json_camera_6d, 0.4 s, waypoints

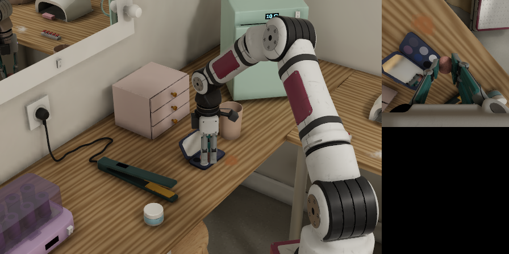R 49 79 1839, 1 84 54, 9 54 -84, 26. Camera 1133, -1 -84 -54
{"arm": {"position": [0.049, 0.079, 1.839], "rotation": [0.996, -0.060, 0.068, 0.089, 0.536, -0.839], "gripper": 0.026}}

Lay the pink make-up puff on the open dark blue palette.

{"arm": {"position": [0.052, 0.065, 1.905], "rotation": [0.999, -0.028, 0.015, 0.028, 0.538, -0.843], "gripper": 0.025}}
